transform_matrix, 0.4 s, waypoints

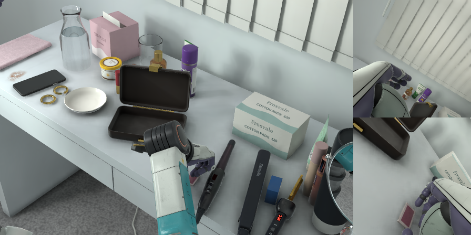R 615 -249 6, 3 -18 -98, 99 17 0, 23, tips 16 19 106, 17 77 105, 7 37 86, -9 31 78, -18 32 70. L 450 238 368, 43 -85 -31, -90 -44 -3, 93, tips 15 10 122, 21 -103 119, 4 -105 123, -13 -106 119, -28 -101 98. Camera -51 -698 816, 63 48 -61, 63 -78 3
right matrix: -0.166 0.986 0.031 0.615 0.968 0.169 -0.184 -0.249 -0.187 0.000 -0.982 0.006; gripper: 0.023; thumb: 0.016 0.019 0.106; index: 0.017 0.077 0.105; middle: 0.007 0.037 0.086; ring: -0.009 0.031 0.078; little: -0.018 0.032 0.070
left matrix: 0.112 -0.897 0.428 0.450 -0.294 -0.442 -0.848 0.238 0.949 -0.031 -0.313 0.368; gripper: 0.093; thumb: 0.015 0.010 0.122; index: 0.021 -0.103 0.119; middle: 0.004 -0.105 0.123; ring: -0.013 -0.106 0.119; little: -0.028 -0.101 0.098

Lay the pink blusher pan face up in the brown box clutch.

right matrix: -0.167 0.985 0.035 0.615 0.968 0.171 -0.183 -0.248 -0.186 0.003 -0.983 0.002; thumb: 0.016 0.018 0.105; index: 0.016 0.077 0.105; middle: 0.007 0.037 0.087; little: -0.018 0.032 0.071
left matrix: 0.113 -0.896 0.430 0.450 -0.293 -0.444 -0.847 0.239 0.949 -0.030 -0.312 0.368
